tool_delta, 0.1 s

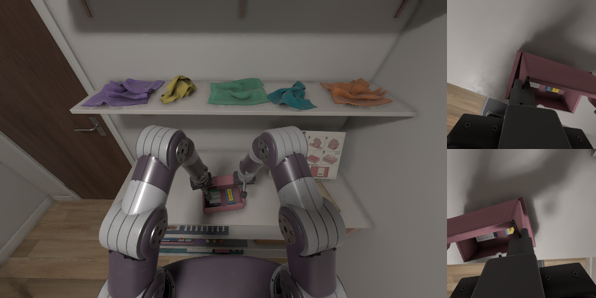R 88 706 466, -6 96 26, 100 4 5, 2. L -97 703 447, 1 96 26, 97 -8 24, 2. Base. Camera 858, 0 70 72, 100 0 0

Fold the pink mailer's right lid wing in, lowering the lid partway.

R496502504501506502498 L490498505499506498498 B500500500
